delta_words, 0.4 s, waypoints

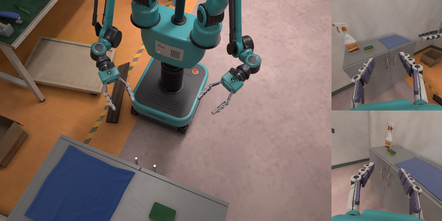R -147 1037 597, 46 25 -85, -89 7 -45, 73. L 209 996 575, -74 25 -62, -66 -13 74, 73. Camera 1988, 3 88 48, 100 -3 0

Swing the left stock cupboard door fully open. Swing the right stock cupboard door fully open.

R right 19 down 73 near 57 tipaway 18 cw 4 tipleft 8 close 34 L left 77 down 91 near 63 tipaway 13 ccw 4 tipright 15 close 34
